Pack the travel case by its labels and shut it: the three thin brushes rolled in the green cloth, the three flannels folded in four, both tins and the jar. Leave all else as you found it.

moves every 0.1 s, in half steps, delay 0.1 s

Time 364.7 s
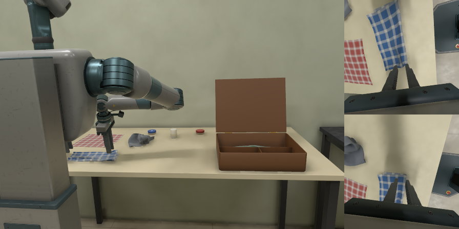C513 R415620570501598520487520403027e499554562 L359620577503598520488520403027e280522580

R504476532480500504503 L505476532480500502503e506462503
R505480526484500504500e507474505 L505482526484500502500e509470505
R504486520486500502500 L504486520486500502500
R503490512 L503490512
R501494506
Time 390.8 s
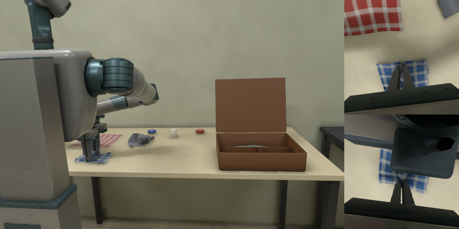C513 R386634569501600508599500484005e467549573 L389634591499600493599500485010e312532592

hold
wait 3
R502504498500500502504
hold
hold
hold
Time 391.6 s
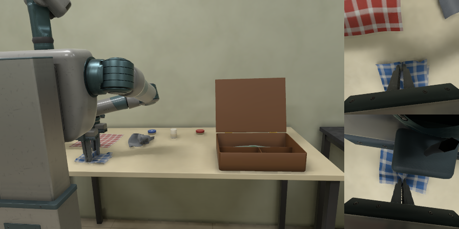C513 R386634569501600509599500484004e467549573 L389634591499600493599500485010e313532592

hold
R500490498 L500492496
R500474498 L500476496
R500454500498500500500 L500456496498500498500
R502436498 L502436496
R502420496 L502420496
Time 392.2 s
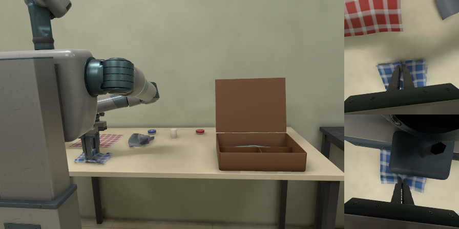C513 R386630570500600508599501484004e468548574 L389630591500600492599499485010e312531592

R501408494 L501410494498500502500
R501400492 L499400494e496434502
R503398490500498502500 L501398488499500506500
R502402484500496504500 L500400484501498506500
R504406481501496506500 L502404480501498508500
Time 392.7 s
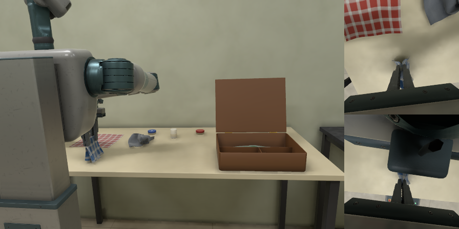C513 R386610568500600508599502485004e469536576 L389610590498600492599501485010e310518592

R502414482501496508500 L500414480501498508500
R502422482 L500422482499498508500
R502432484499498506500 L500432484499498508500
R502440486501498506500 L500440486501498508500
R502452486 L500452486501498506500
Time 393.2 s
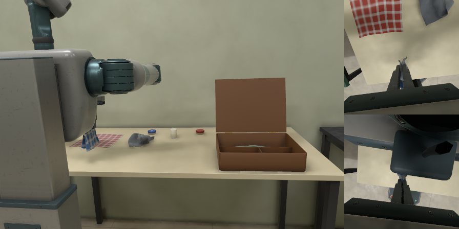C513 R386593565495600508599506487004e472525577 L389593586493599492599506486010e311506592

R503462488500498504500 L501462490
R501476492 L499476492
hold
hold
L502498498
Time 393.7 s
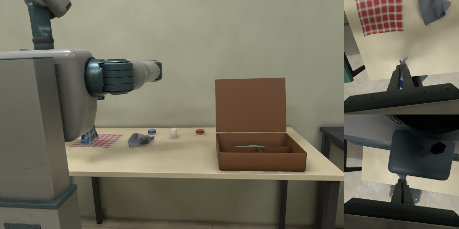C513 R387587564492599508599508488004e474521577 L389587585491599493599508487010e312502591

hold
hold
hold
hold
hold
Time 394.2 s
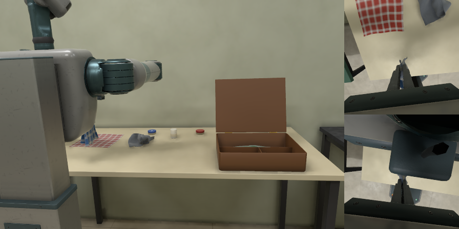C513 R387587564492599508599509488004e474521577 L389587585491599492599508487010e313502591

L502500498
hold
hold
L502498498
hold
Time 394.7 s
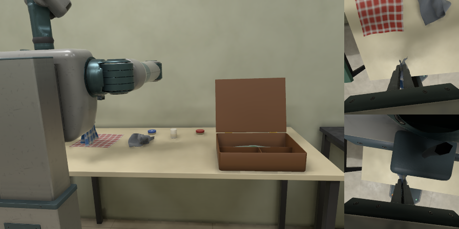C513 R387587564492599508599509488004e474521577 L389587585491599492599508487010e313502591

hold
hold
hold
B500499500
B500495500
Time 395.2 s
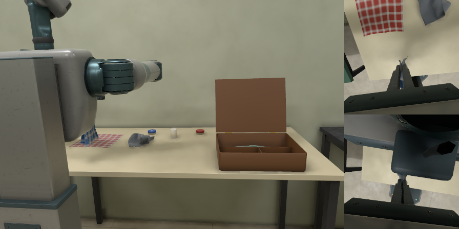C513 R387587564492599508599508488004e474521577 L389587585491599492599508487010e313502592

B500489500
B500482500
L506498497500500502500 B500475500
B500469500
L504498498 B500464500
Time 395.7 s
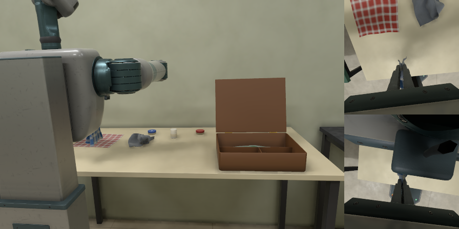C513 R395587562493599508599508488004e481521576 L398587584491599492599508487010e320502591

B499459501
B499454501
B500449500
B500445500
B500440501
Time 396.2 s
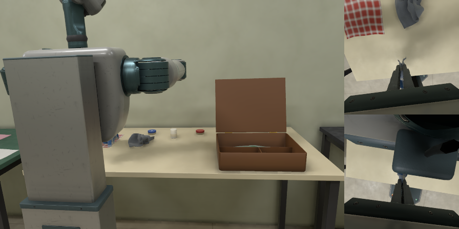C513 R420587559493599508599508488004e504521573 L422587580491599492599508487010e344502587

B500437500
B499434500
B499432500
B500430501
B500428501
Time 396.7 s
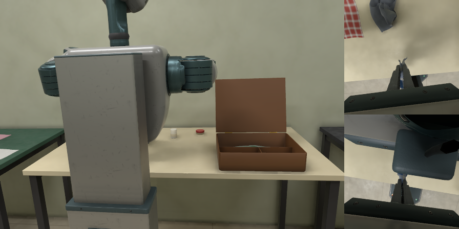C513 R455587554493599508599508488004e539521568 L458587575491599492599508487010e378502582

B499427501
B499427500
B500428500
B500429501
B499430501
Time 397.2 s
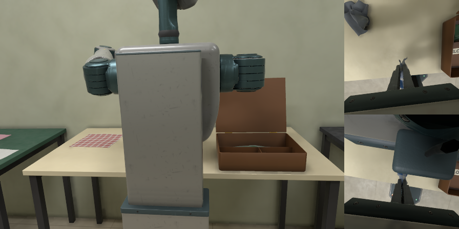C513 R495587548492599508599509488004e578521563 L497587570491599492599508488010e417502577

B499432500
B500435500
B500438500
B500441501
R498498498 B499445501
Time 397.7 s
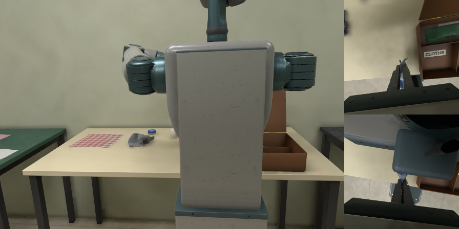C513 R530587543492599508599509489004e614521558 L533587565491599492599508488010e453502571

B499450500
B500455500
B500460500
B500465500
B500471500
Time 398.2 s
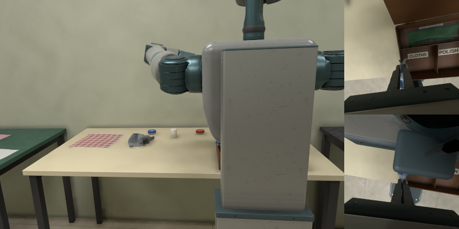C513 R557587540492599508599509489004e644521554 L560587561491599492599509488010e483502567

B500478501
B500484500
B500490500
hold
hold
